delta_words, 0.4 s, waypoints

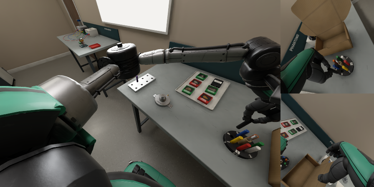R 497 42 28, 0 100 0, 55 0 84, 70, tips 15 4 125, 21 89 126, 4 89 125, -12 90 122, -27 88 109. L 341 299 149, 0 100 1, -92 -1 40, 1, tips 16 -35 124, 17 -57 125, 7 -45 63, -10 -42 56, -22 -42 51. Base. Head 33 40. Camera 1294, -5 72 69, 100 7 0

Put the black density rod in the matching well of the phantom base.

R right 0 open 1t500500500i500500500m500500500r500500500l499503499 L right 10 down 51 near 11 cw 2 close 1t502489497i501511496m500500500r500500501l501501500 B500500500
